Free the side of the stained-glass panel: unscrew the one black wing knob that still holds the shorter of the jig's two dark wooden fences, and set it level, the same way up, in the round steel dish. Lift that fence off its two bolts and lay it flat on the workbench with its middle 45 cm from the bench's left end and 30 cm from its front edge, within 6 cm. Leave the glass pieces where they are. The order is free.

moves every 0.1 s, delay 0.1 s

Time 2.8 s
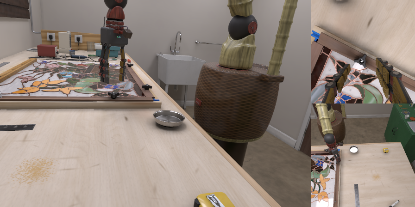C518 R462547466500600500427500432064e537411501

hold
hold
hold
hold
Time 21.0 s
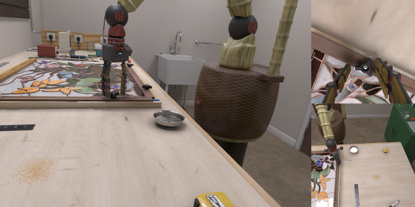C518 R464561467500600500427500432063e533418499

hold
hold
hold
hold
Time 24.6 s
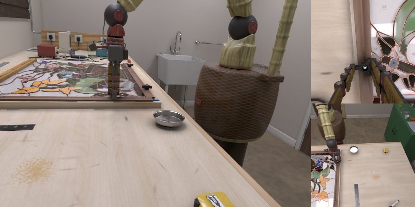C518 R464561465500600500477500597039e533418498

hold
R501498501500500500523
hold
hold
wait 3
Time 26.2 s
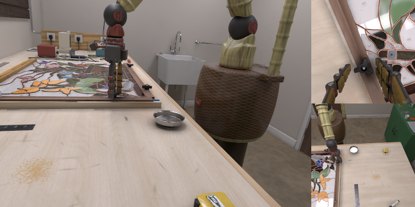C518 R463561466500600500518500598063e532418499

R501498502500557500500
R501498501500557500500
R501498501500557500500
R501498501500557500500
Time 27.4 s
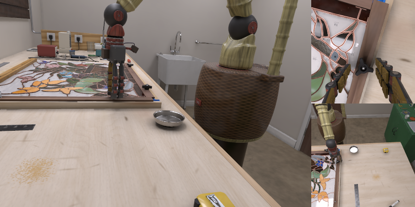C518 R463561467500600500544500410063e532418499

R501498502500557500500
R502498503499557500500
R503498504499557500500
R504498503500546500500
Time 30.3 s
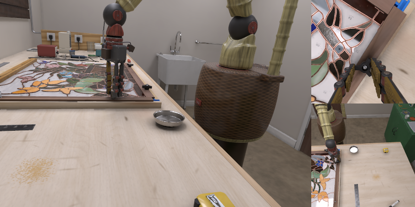C518 R462561467500600500587500451039e532418499

R499498500500443500500
R500498500500443500500
R501498500500442500500
R501498500500442500500
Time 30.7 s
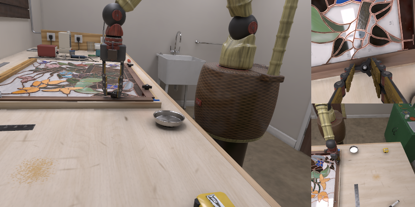C518 R462561466500600500595500532039e532419499

R501498501500443500500
R502498501500443500500
R502497501500442500500
R503497501500442500500
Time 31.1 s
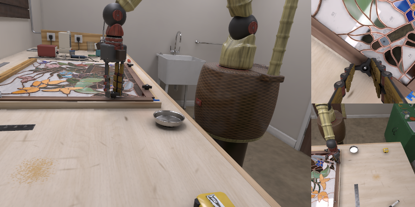C518 R463560465500600500540500592039e532418498

R503496502500443500500
R502496502500454500500
R501496502500475500500
hold
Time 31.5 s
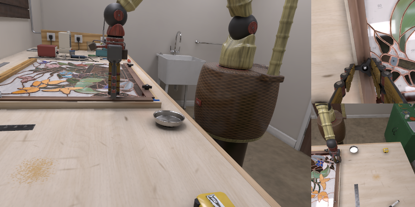C518 R464560465500600500480500598039e533418498

hold
R501498501500500500500
hold
hold
hold
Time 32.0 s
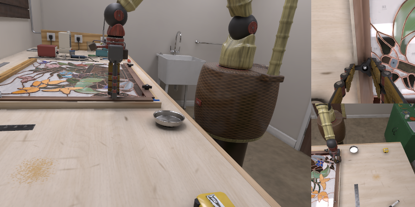C518 R464560465500600500477500597039e533418498

R501498501500500500523
hold
hold
hold
hold
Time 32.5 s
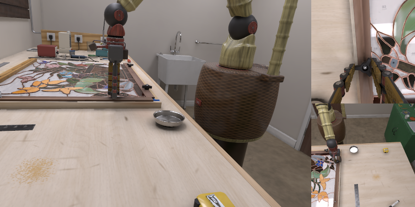C518 R464560465500600500477500597048e533418498

hold
hold
hold
R500498502500501500500
R500498502500517500500
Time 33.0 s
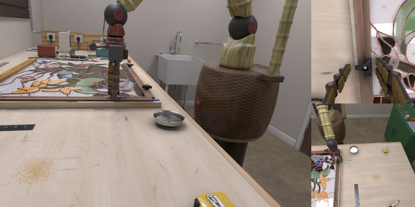C518 R464560465500600500477500597063e533418498

R499499503500539500500
R499499504500553500500
R500498504500557500500
R501498503500558500500
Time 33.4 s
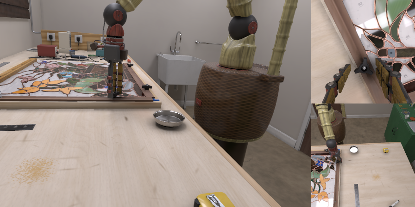C518 R463561466500600500524500597063e532418499

R501498502500557500500
R501498501500557500500
R501498501500557500500
R501498501500557500500
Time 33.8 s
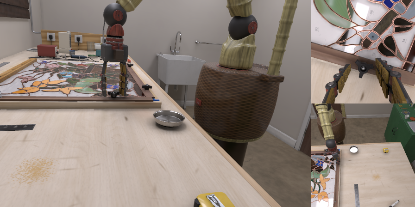C518 R463560466500600500593500538063e532418499

R501499501500557500500
R501498501500557500500
R501498502500557500500
R501498502500557500500
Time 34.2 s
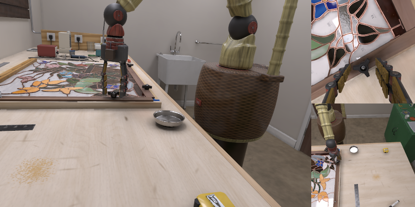C518 R463561466500600500594500466063e532418499

R501499501500557500500
R501499501500557500500
R501498501500557500500
R501498502500557500500
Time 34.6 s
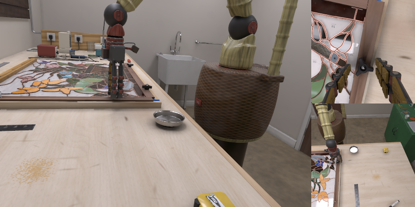C518 R463561466500600500528500404063e532418499

R501498503499557500500
R502498503499557500500
R504498503500557500500
R504498502500541499500
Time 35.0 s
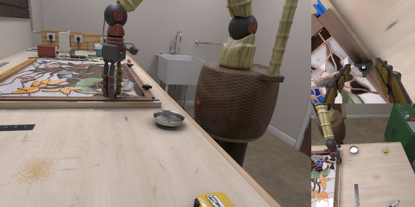C518 R463560467500600500447500415063e533418499

R503499502500518500500
hold
R501498501500500500500
hold
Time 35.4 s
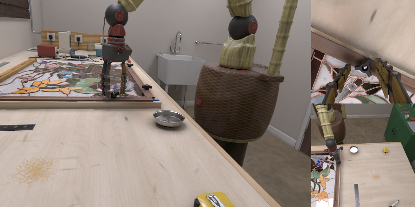C518 R464561467500600500427500432063e533418499

R501498501500500500468
hold
hold
hold
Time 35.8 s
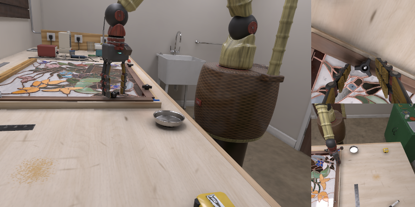C518 R464560467500600500427500432058e533418499

hold
hold
hold
hold
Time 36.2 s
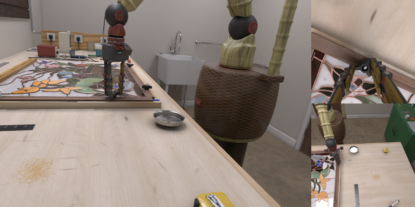C518 R464560467500600500427500432040e533418499

hold
hold
R501499501500499500500
R500498502500483500500
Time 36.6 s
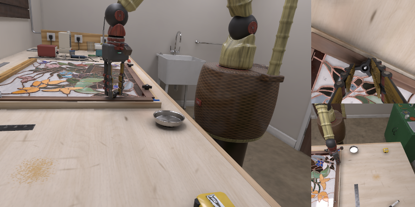C518 R464560467500600500427500432040e533418499

R500498502499461500500
R499498503499447500500
R499498502500443500500
R498498502500443500500
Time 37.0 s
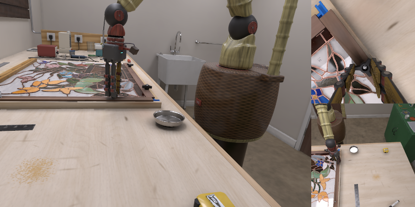C518 R463560468500600500486500401040e532418499

R498498501500443500500
R498498501500443500500
R499498501500442500500
R499498500500442500500
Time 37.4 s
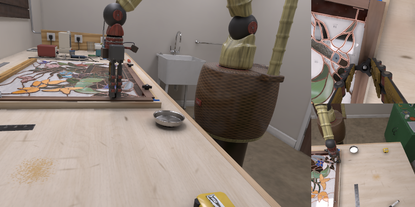C518 R463560467500600500556500417040e532418499

R499498500500443500500
R499498500500443500500
R500498500500443500500
R501498500500442500500
